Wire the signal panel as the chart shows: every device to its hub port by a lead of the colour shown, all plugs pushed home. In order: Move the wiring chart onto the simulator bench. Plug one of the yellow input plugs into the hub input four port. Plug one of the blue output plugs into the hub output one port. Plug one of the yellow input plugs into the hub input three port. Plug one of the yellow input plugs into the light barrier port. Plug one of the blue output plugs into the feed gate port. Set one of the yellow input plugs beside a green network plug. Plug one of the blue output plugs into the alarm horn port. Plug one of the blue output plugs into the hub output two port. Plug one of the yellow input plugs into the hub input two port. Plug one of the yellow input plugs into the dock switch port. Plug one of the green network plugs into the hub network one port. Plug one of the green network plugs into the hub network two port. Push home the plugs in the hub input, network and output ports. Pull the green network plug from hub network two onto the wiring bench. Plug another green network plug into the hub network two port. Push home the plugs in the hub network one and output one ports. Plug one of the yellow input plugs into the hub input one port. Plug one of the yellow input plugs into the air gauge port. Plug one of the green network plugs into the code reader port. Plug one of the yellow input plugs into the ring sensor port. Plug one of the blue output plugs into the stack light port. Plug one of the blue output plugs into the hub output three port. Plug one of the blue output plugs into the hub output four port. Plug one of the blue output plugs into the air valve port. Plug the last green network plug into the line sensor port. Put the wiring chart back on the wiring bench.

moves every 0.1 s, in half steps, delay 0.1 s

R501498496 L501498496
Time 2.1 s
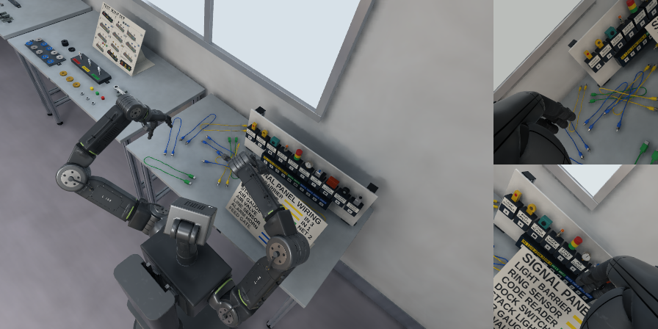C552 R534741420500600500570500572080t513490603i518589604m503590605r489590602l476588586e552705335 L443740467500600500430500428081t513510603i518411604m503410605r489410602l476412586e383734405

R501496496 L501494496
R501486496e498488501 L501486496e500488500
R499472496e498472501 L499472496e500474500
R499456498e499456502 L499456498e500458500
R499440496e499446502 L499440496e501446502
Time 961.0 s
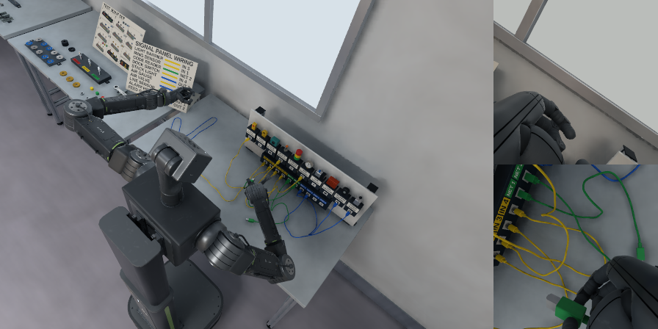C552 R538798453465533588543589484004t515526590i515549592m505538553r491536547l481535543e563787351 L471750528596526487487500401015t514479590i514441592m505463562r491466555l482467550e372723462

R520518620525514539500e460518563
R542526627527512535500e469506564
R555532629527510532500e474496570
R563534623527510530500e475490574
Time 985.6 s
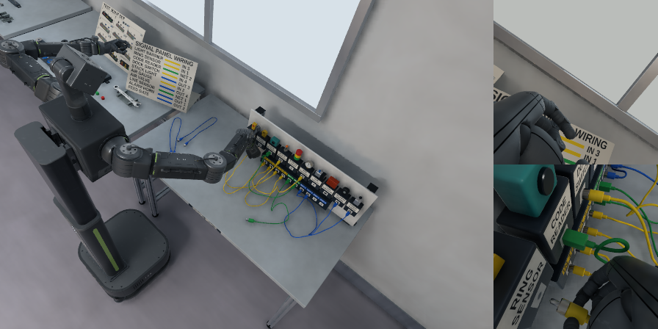C552 R548813513501572569561554442003t515527590i516547592m506538553r491536547l482535542e496749433 L383750606596526487487500401015t514479590i514441592m505463562r491466555l482467550e284723540

Rt500504499i500495498
Ri500495497l500500501
Rt501505498m500500501
hold
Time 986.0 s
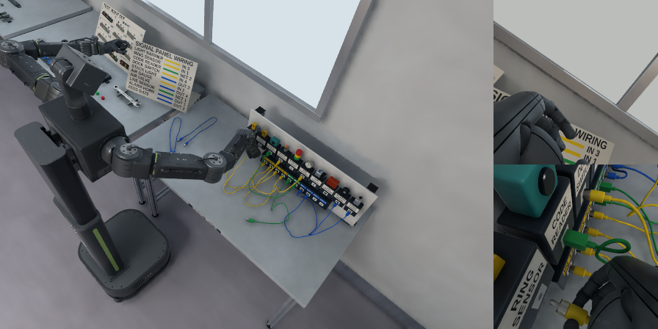C552 R548813513501572569561554442004t514526591i515547592m506538553r491536547l482535543e496750433 L383749606596526487487500401015t514479590i514441592m505463562r491466555l482467550e284723540

R501498501501502501500
R507496505
R510496508
R511498509
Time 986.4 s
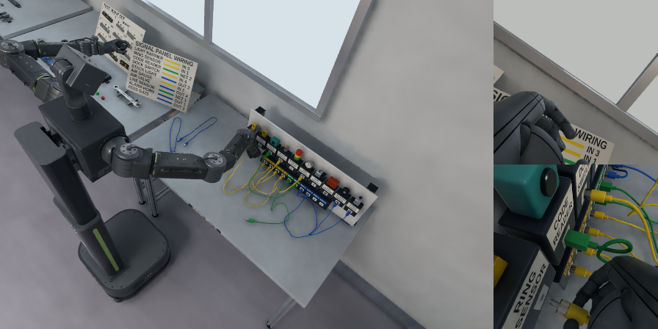C552 R549813514501572570560555442004t514526590i516547592m506538553r491536547l482535543e496750434 L383749606596526487486500401015t514479590i514441592m505463562r491466555l482467550e284723540

R510498508
R507498507
R504498504
hold
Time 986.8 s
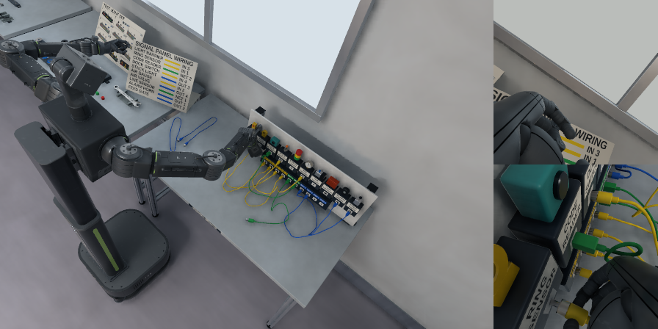C552 R550813515501572570560555442004t514526590i516548592m506538553r491536547l482535543e495750436 L383750606596526487486500401015t514479590i514441592m505463562r491466555l482467550e284723540

Rt502506498
Rt502507497i501493497
Rt502508497m500500499
R500498500t502509496i502492496
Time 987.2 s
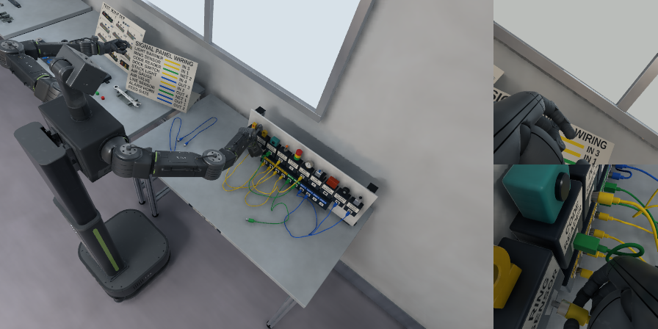C552 R550813515502572570560555442003t514527590i515548592m506538553r491536547l482535543e495750437 L383749606596526487486500401015t514479590i514441592m505463562r491466555l482467550e284723540

Rt502510496i502490495
R501494499t502510495i502489494
R501492499t502510496
R501488499
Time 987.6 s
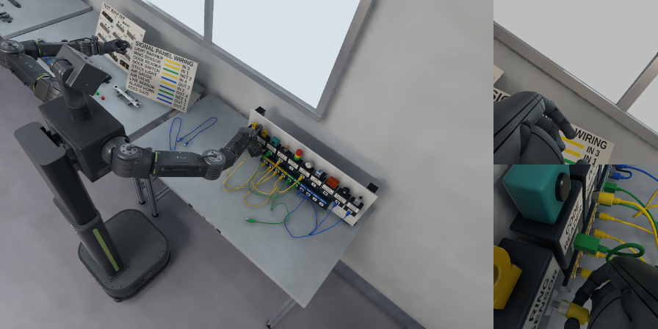C552 R551813515502572570560555442002t514527590i516547592m506538553r491536547l482535543e495750437 L383749606596526487486500401015t514479590i514441592m505463562r491466555l482467550e284723540

R501488499
R501488499
hold
hold
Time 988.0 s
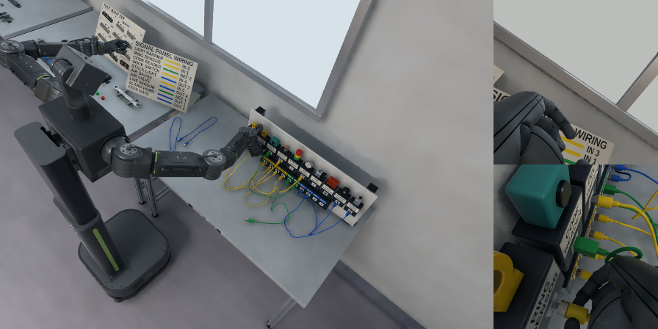C552 R551812515501572569560555442003t514527590i515548592m506538553r491536547l482535543e495750437 L383749606596526487486500401015t514479590i514441592m505463562r491466555l482467550e284723540

hold
hold
R499494501499504501500t502514493i503485491
R497494503496508504500t503515492i504484490
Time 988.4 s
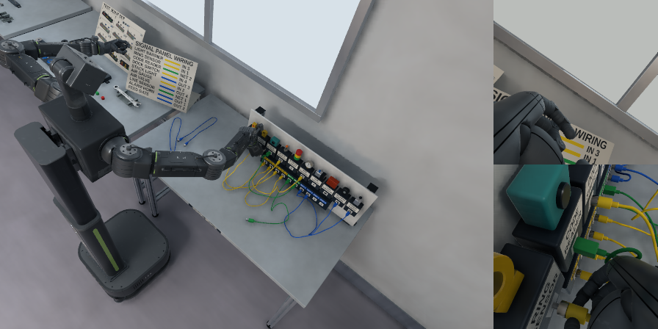C552 R551812515501572569560555442002t514528590i515548592m506538553r491536547l482535543e495749437 L383749606596526487486500401015t514479590i514441592m505463562r491466555l482467550e284723540

R500494506t503515492
R501494507t503515492
R502494509
R504494510
